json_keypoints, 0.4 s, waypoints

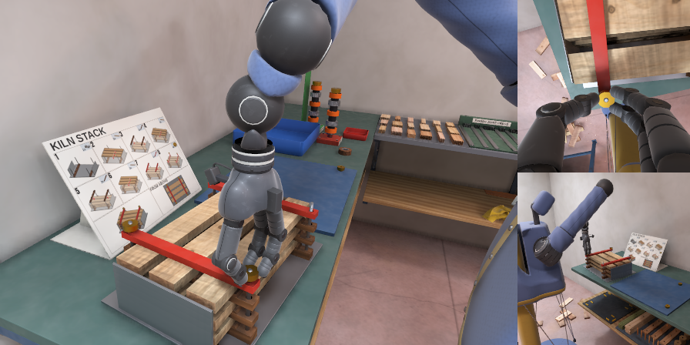R 472 259 1014, 0 -1 -100, -1 -100 1, 16, tips 0 -19 176, 15 20 178, -15 20 178. Base. Camera 193 617 1372, 55 -74 -39, -79 -61 5
{"arm": {"points": [471.8, 259.2, 1133.8, 472.4, 276.5, 1013.6, 471.9, 240.5, 1013.9], "thumb": [0.0, -18.7, 175.9], "index": [15.2, 19.6, 177.6], "middle": [-15.2, 20.0, 177.8]}, "base": [0.0, 0.0, 0.000]}

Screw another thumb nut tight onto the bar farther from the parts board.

{"arm": {"points": [472.5, 257.4, 1133.7, 481.4, 264.6, 1013.8, 465.3, 249.3, 1013.7], "thumb": [0.0, 1.4, 166.6], "index": [15.2, 4.4, 172.1], "middle": [-15.2, 2.4, 171.0]}, "base": [-0.1, 0.0, 0.000]}
